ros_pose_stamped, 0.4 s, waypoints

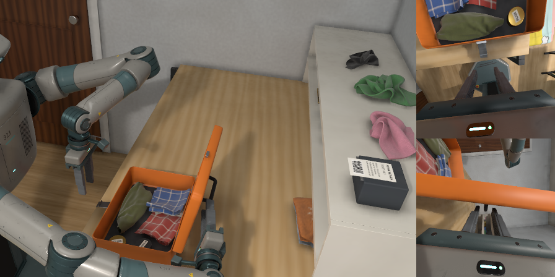R 760 -155 203, -9 99 5, 23 -2 97, 36. L 345 -29 131, 0 0 -100, -10 -99 0, 50. Base. Camera 774 -1033 1068, -3 82 -57, 99 8 6
right_pose: {position: {x: 0.7600, y: -0.1553, z: 0.2026}, orientation: {x: -0.046, y: -0.689, z: -0.714, w: 0.114}}
right_gripper: {position: 0.0357}
left_pose: {position: {x: 0.3452, y: -0.0294, z: 0.1312}, orientation: {x: -0.999, y: 0.052, z: 0.001, w: 0.001}}
left_gripper: {position: 0.0504}
base: {forward: 0.0000, left: 0.0000, turn_left: 0.000}

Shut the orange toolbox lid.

right_pose: {position: {x: 0.7646, y: -0.1197, z: 0.2023}, orientation: {x: -0.040, y: -0.689, z: -0.714, w: 0.121}}
left_pose: {position: {x: 0.3453, y: -0.0293, z: 0.1312}, orientation: {x: -0.999, y: 0.052, z: 0.001, w: 0.001}}
base: {forward: 0.0001, left: -0.0001, turn_left: 0.000}
